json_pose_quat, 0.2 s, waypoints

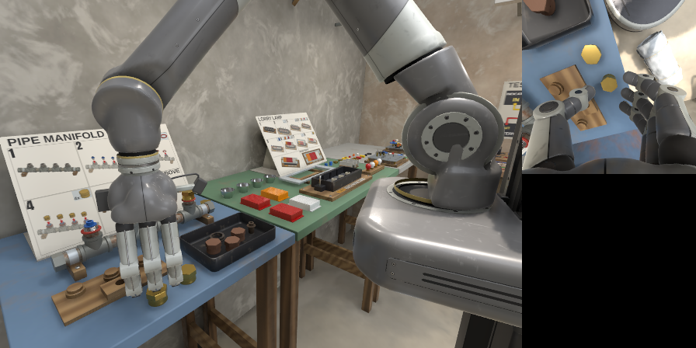R 474 240 916, 0 0 -100, -79 62 0, 45, tips 0 -37 176, 30 32 178, 0 32 178, -30 32 178. Base. Camera 119 510 1199, 45 -85 -27, -88 -47 -1
{"arm": {"position": [0.474, 0.240, 0.916], "rotation": [0.001, 0.438, -0.899, -0.001], "gripper": 0.045, "thumb": [0.000, -0.037, 0.176], "index": [0.030, 0.032, 0.178], "middle": [0.000, 0.032, 0.178], "ring": [-0.030, 0.032, 0.178]}, "base": [0.000, 0.000, 0.000]}

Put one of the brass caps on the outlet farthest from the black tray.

{"arm": {"position": [0.474, 0.239, 0.899], "rotation": [0.002, 0.435, -0.900, -0.001], "gripper": 0.046, "thumb": [0.000, -0.036, 0.176], "index": [0.030, 0.034, 0.178], "middle": [0.000, 0.034, 0.178], "ring": [-0.030, 0.033, 0.178]}}
